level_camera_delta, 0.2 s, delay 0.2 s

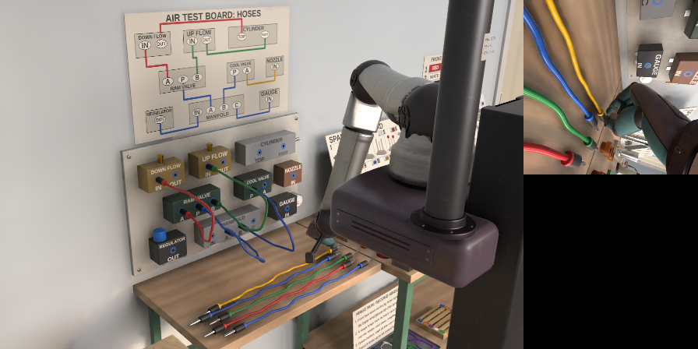R 200 728 1373, 53 71 47, -67 0 75, 0, tips 15 37 123, 16 57 124, 6 44 73, -9 41 65, -21 39 58. Base. Camera 1604, 0 35 94, 100 0 0

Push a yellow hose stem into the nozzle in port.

R500513500500500500508t500493502i499507502m500500501r500500500l500500500 B500500500
